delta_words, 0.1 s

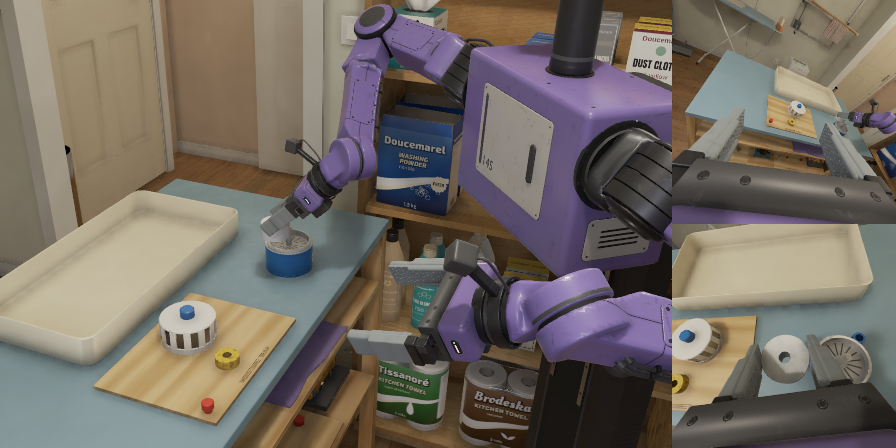R -108 652 1259, -70 69 16, 22 0 98, 55. L 60 442 656, -78 32 53, 45 -29 84, 94. Base. Camera 805, 1 46 89, 100 -2 0

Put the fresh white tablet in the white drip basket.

R right 6 away 34 cw 1 close 10 L right 0 tipaway 0 B500500500
